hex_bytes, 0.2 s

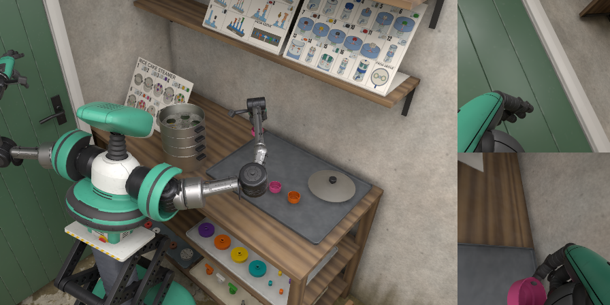R 127 1043 1450, 23 97 1, -10 2 99, 26, tips 15 18 125, 15 74 125, 6 45 63, -10 43 56, -22 42 51. L -771 743 1412, 9 62 78, 20 75 -63, 96, tips 15 12 123, 21 -106 124, 4 -106 125, -13 -107 122, -28 -104 102. Base. Camera 2052, 0 63 78, 100 0 0

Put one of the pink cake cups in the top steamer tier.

9958A367780E80184EE21800800800800800800800800800800800800800800800800800800800800800000800800800800800800800800800800800800800800800800800800
